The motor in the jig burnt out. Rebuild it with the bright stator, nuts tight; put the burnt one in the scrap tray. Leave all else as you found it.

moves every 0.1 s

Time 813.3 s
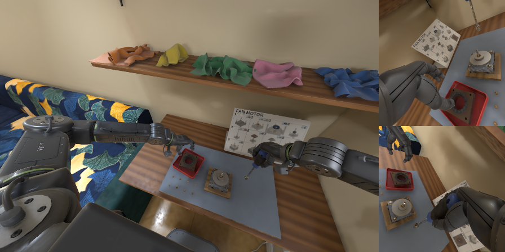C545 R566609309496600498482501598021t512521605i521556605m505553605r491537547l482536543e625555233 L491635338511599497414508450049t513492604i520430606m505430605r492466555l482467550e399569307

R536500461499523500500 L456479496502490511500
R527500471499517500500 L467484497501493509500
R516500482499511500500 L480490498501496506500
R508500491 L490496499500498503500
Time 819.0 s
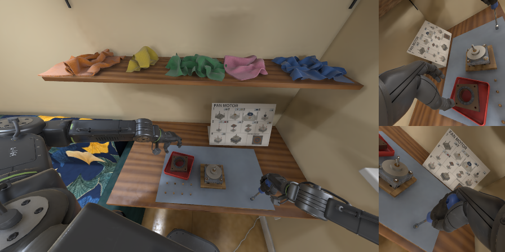C545 R579644298495600499506502600024t512519605i520557606m505553605r491537547l482536543e625568223 L478629337500600499419500441049t513492604i520430606m505430605r492466555l482467550e391564300

Rt500498500i500502500m500503500
Rt500498500i500502500m500503500
Rt500495500i500506500m500508500r500499501l500499501
Rt500492500i500508500m500511500l500498504
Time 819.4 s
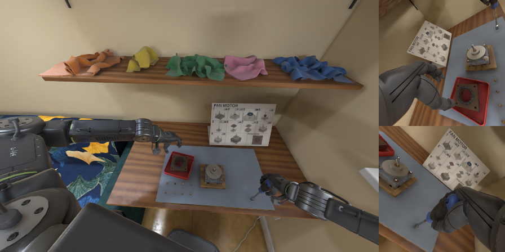C545 R579644298495600499506502600032t512516605i521561606m505559605r491536548l481535543e625568223 L478629337500600499419500441049t513492604i520430606m505430605r492466555l482467550e391564300

Rt500494500r500499503l500499503
Rr500499506l501499504
Rm500501500r500499505
Rr500500503l500500502
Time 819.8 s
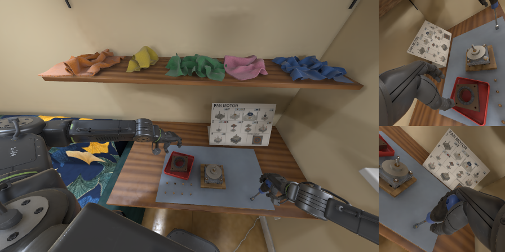C545 R579644298495600499506502600043t512511605i520566606m505566606r491535553l482534548e625568223 L478629337500600499419500441049t513492604i520430606m505430605r492466555l482467550e391564300

Rr500500502l500500501
Rl500500501
R500498499r500499502
R500492499501500499500l500500501
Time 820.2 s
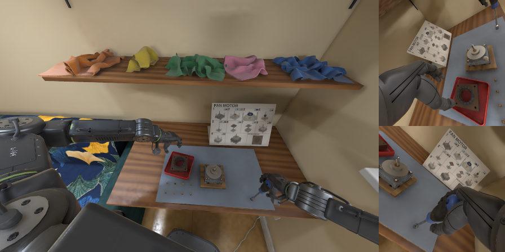C545 R579644298495600499506502600043t512511605i520566606m505566606r491534555l482534549e625568223 L478629337500600499419500441049t513492604i520430606m505430605r492466555l482467550e391564300

R500484498501500497500t501501500
R499477498502500496500t501502500
R497476498501500496500
R497482498501501497500
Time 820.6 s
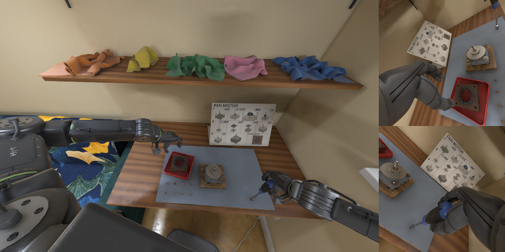C545 R579637298499600500506500600041t513512605i520566606m505566606r491534555l481534549e625566222 L478629337500600499419500441049t513492604i520430606m505430605r492466555l482467550e391564300

Rt500501500
hold
hold
hold
Rt500505500i499493500m500495500l501499501
